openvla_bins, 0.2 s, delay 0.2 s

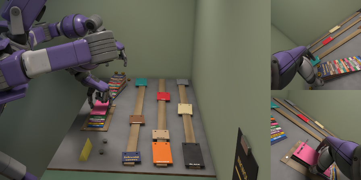R -141 64 1313, 1 94 35, 100 2 -8, 35, tips 15 13 125, 15 81 125, 6 45 63, -10 43 56. L -93 -127 1579, 0 94 35, -100 -2 7, 49, tips 15 -3 125, 15 -90 126, 6 -43 74, -10 -40 66. Base. Camera 558, 0 -94 -35

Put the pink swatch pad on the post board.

128 128 128 128 128 128 51 128 125 129 128 131 129 128 128 128 128 128 128 128 128 128 128 128 128 131 128 128 128 128 128 128 128 128 128 128 128 128 128 128 128
